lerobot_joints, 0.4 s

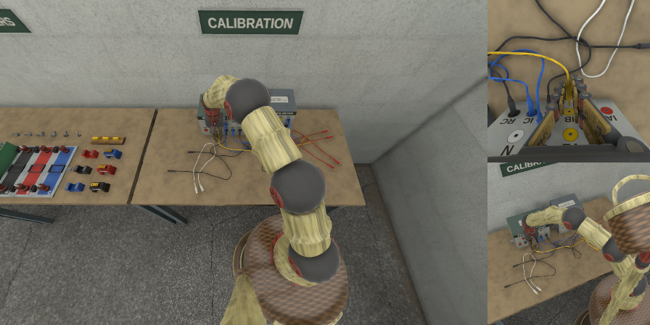R joints -23 40 27 67 0 45 29, 673 270 62, 0 0 -100, 10 99 0, 10. Torso joints 273. Base. Camera 44 189 925, 46 -5 -88, -10 -100 0
{"j1.pos": -22.8, "j2.pos": 40.2, "j3.pos": 26.9, "j4.pos": 67.3, "j5.pos": -0.2, "j6.pos": 45.4, "j7.pos": 28.7, "grip.pos": 8, "t1.pos": 272.9, "forward.pos": 0.0, "left.pos": 0.0, "turn_left.pos": 0.0}

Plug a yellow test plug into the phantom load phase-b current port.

{"j1.pos": -22.7, "j2.pos": 40.1, "j3.pos": 27.0, "j4.pos": 67.5, "j5.pos": -0.1, "j6.pos": 45.3, "j7.pos": 28.6, "grip.pos": 4, "t1.pos": 272.9, "forward.pos": 0.2, "left.pos": 0.0, "turn_left.pos": 0.0}
